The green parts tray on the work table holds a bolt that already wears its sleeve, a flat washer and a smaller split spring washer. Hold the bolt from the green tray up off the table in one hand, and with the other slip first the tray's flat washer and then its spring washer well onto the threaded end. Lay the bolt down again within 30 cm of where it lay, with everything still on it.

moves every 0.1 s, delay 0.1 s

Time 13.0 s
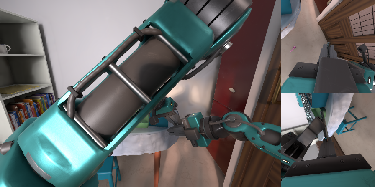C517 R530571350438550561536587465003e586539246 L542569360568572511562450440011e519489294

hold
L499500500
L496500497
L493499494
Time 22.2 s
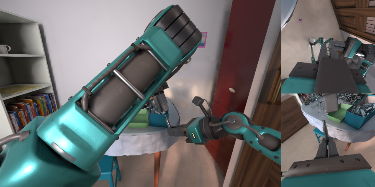C517 R530571350439550561570500571010e585548246 L527555361535587465562450439015e514493309

hold
hold
hold
L497501498495504504500
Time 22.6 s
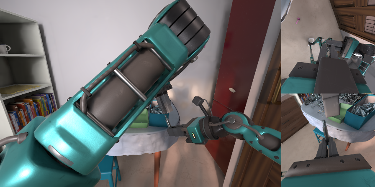C517 R530571350439550561570500571010e585548246 L529555359535587465562450439015e516493306

L495502495490507509500
L495504494489509511500
L496503494490509510500
L498503496493505506500
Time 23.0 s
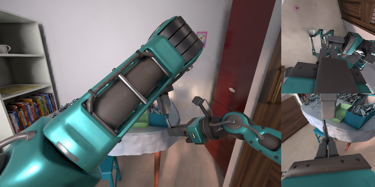C517 R530571350439550561570500571010e585548246 L527556357520585451562450439015e516497310

L500503497
L499502497
L499501497
L498501498501499499500
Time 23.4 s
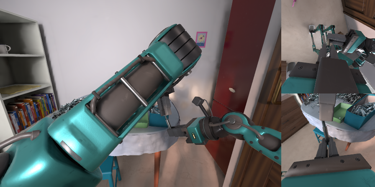C517 R530571350439551561570500571010e585548246 L527556355516583446562450440015e517499312

L498501498503498498500
L499501498505497496509
L500501499507495494500
L500501500508494492500
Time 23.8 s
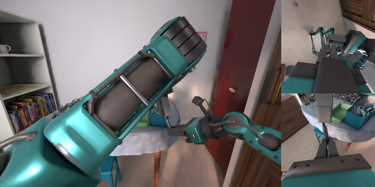C517 R530571350438550561570500571010e585548246 L526557354522585452562450439015e517497309

L501501500507494493500
L500500500504496496500
L500500500
hold
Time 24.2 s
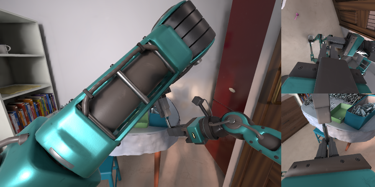C517 R530571350438550561570500571010e585548246 L526557355532586461562450440015e517493305

hold
L501501500502499499500
L501502500504497497500
L502502499
L502503499
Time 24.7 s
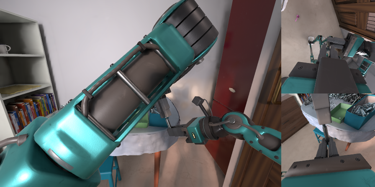C517 R530571350439550561570500571010e585548246 L527557354535587464562450439015e518493303

L502503499
L501502499
hold
L500501499500500499500
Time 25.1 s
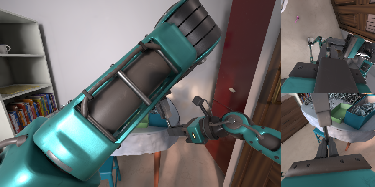C517 R530571350439550561570500571010e585548246 L527559354535587465562450440015e518493303

hold
L500500500
L500500501500500500510
L500500500500500500507
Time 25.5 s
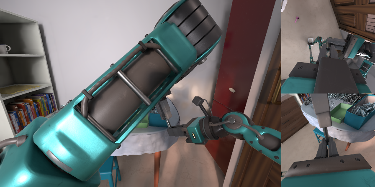C517 R530571350439550561570500571010e585548246 L527559354536586465562450440015e518493303

L500500500
hold
L499498502e497497501
L493488508501500501500e492495505
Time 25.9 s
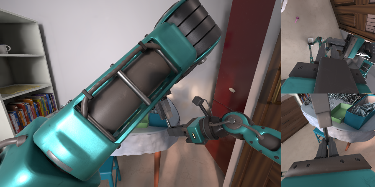C517 R530571350439550561570500571010e585548246 L527559354536586465562450439022e518493303

L487481518502499502500e489496510
L483494533504497506500e490505521
L481511546506496509500
L480520551508496510500
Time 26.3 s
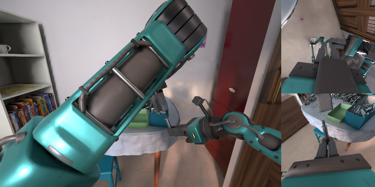C517 R530570350439550561570500571010e585548246 L522554362533589469565455439022e514493308

L480521551509495511500
L480520551509495511500
L480522551509495511500
L481526549509495510500
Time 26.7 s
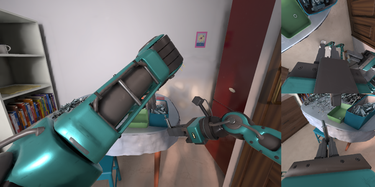C517 R530571350439550561570500571010e585548246 L514563385519596481575473439022e511504322

L483530546508495510500
L485536542508496509500
L487540536507496508500
L491536527506497507500
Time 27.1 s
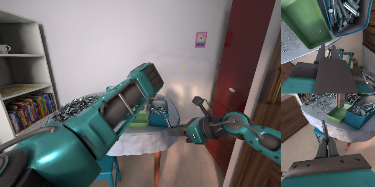C517 R530571350439550561570500571010e585548246 L506576405505600494582492443022e503519334

L494529519505498505500
L497516511
hold
hold
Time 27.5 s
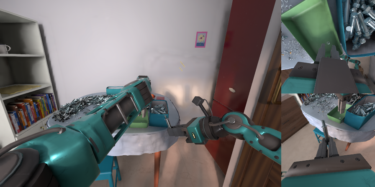C517 R530571350439550561570500571010e585548246 L503588414497600500584503445022e497530340

hold
L501500500
hold
L501500500
hold
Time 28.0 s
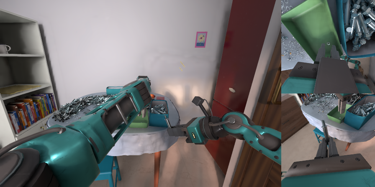C517 R530571350439550561570500571010e585548246 L503588414497600500584502445022e497530340

hold
hold
L499512498
L499524497500499500500
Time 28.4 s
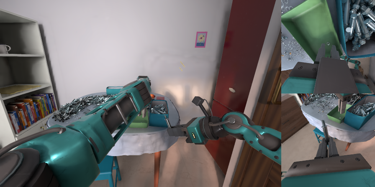C517 R530571350439550561570500571010e585548246 L503589414498600501584502445022e497530340

L500525498
L500519499
L500513500
L500509500
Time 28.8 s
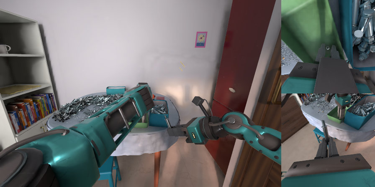C517 R530571350439550561570500571010e585548246 L503598413497600500584502446022e499534340

L500504500
hold
hold
L500502500
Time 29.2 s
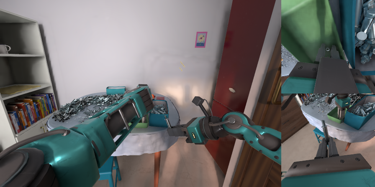C517 R530571350439550561570500571010e585548246 L503600413497600501584502446022e499535340

hold
hold
hold
L500501500
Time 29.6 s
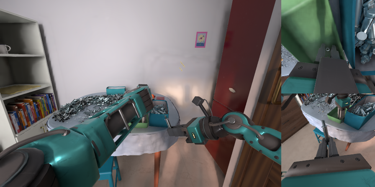C517 R530571350439550561570500571010e585548246 L503600413497600501584502446022e499536340

L500501500500500500497
hold
hold
L500501500500500500497
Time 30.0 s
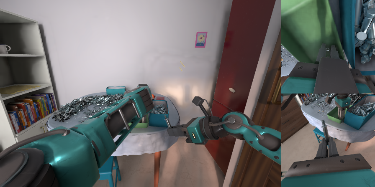C517 R530571350439550561570500571010e585548246 L503600413497600501584502446019e499535340

hold
L500501500500500500497
hold
L500501500500500500497
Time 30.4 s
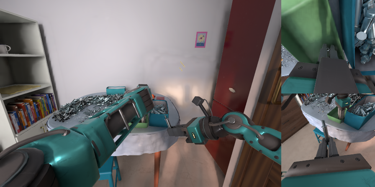C517 R530571350439550561570500571010e585548246 L503600413497600501584502446013e499535340

hold
hold
hold
L500499500
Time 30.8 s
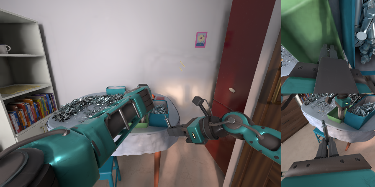C517 R530571350439550561570500571010e585548246 L503600413497600501584502446011e499535340

L500496500500500500496
L500486500500500500509
L500474500
L501462499
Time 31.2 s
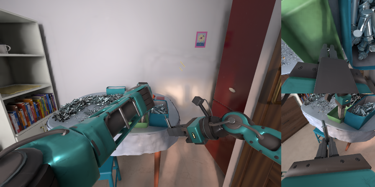C517 R530571350439550561570500571010e585548246 L503597413497600500584502446011e499534339

L502454495499501499500
L507453484497502496500e507466491
L512458472494503494500e513462483
L517468462492504491500
